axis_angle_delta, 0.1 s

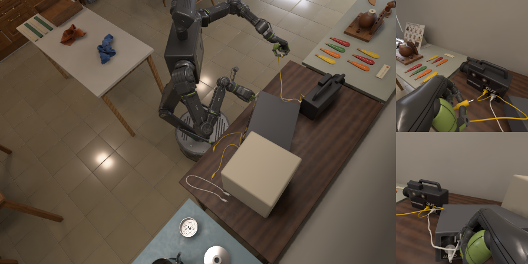R 427 -135 183, 47 33 -82, 77 -61 19, 0, tips 21 44 80, 17 49 125, 6 44 74, -10 40 66, -22 39 60. L 593 105 259, 16 -59 -79, -97 -26 0, 0, tips 17 -35 106, 19 -56 108, 7 -45 63, -10 -43 56, -22 -42 51. Base. Camera 392 -1109 1501, -18 46 -87, 98 13 -14

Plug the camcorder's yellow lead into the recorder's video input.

right position: 0.1 0.4 0.1; rotation: -0.35 -0.72 -0.61 0.9; thumb: 0.1 0.0 0.0; index: -0.4 1.6 0.2; ring: 0.0 0.0 -0.1; little: 0.0 0.0 0.0
left position: 0.0 0.0 0.0; gripper: 0.0; thumb: 0.1 -1.2 -0.6; index: 0.3 1.4 -1.1; middle: 0.0 0.0 0.0; ring: 0.0 0.0 0.0; little: 0.0 0.0 0.0
base: 0.0 0.0 0.0
